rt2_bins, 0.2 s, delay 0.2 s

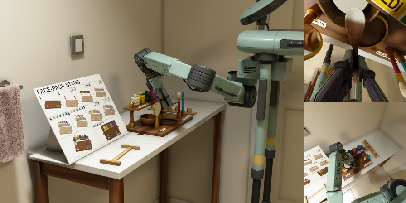R 539 138 916, -40 -22 -89, 49 -87 0, 8. Base. Camera -208 1742 1324, 45 -87 -22, -89 -46 0

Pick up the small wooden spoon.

0 135 132 119 128 128 128 255 128 128 128
